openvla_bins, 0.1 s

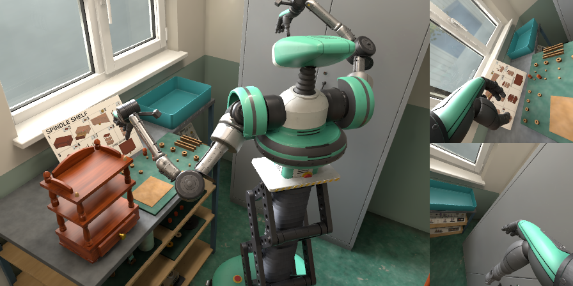R 318 -509 1707, -4 82 57, -28 -55 79, 96, tips 15 -12 123, 21 106 124, 4 106 125, -13 107 122, -28 104 102. L -343 -41 1421, -24 73 64, 21 69 -70, 34, tips 15 -22 124, 23 -71 125, 6 -71 125, -10 -40 66, -21 -39 60. Base. Camera 1112, 3 -82 -57

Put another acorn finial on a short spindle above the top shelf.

128 128 128 128 128 128 255 128 128 128 128 128 128 128 128 128 128 128 128 128 128 128 133 131 145 130 126 130 90 128 128 128 128 128 128 128 128 128 128 128 128 128 128 128 128 128 128
